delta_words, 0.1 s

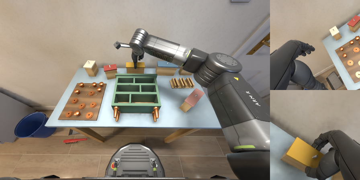R 3 378 504, 0 100 0, -1 0 100, 49, tips 15 14 124, 23 78 125, 6 78 125, -10 40 66, -22 39 59. L -417 102 197, 0 100 0, 0 0 -100, 96, tips 15 12 123, 21 -106 124, 4 -106 125, -13 -107 122, -28 -104 102. Base. Head 0 46. Camera 469, 0 80 60, 100 0 0

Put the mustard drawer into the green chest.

R right 0 close 17t501523496i500490498m500490497r500500497l501501497 L right 0 B500500500
